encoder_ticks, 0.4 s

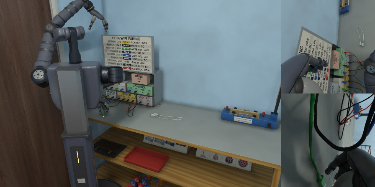R joints 71 -5 -116 47 97 -115 127, 425 -76 782, -70 -4 -71, 6 -100 0, 15, tips 16 26 124, 16 69 125, 7 44 74, -10 40 66, -21 39 59. L joints 143 -3 -85 42 -46 96 156, 423 -93 1450, 15 16 -97, -13 98 15, 96, tips 15 12 123, 21 -106 124, 4 -106 125, -13 -107 122, -28 -104 102. Torso joints 701. Base. Camera -1350 -373 1599, 94 -1 -35, -2 -100 -3
2855,1987,734,2578,3146,741,3488,15,16,26,124,16,69,125,7,44,74,-10,40,66,-21,39,59,3673,2009,1078,2526,1519,3144,3824,96,15,12,123,21,-106,124,4,-106,125,-13,-107,122,-28,-104,102,701,0,0,2048

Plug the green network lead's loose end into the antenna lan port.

2833,1987,758,2565,3108,738,3485,15,16,26,124,15,69,125,7,44,74,-10,41,65,-21,39,59,3672,2012,1078,2533,1519,3141,3827,96,15,12,123,21,-106,124,4,-106,125,-13,-107,122,-28,-104,102,702,0,0,2048
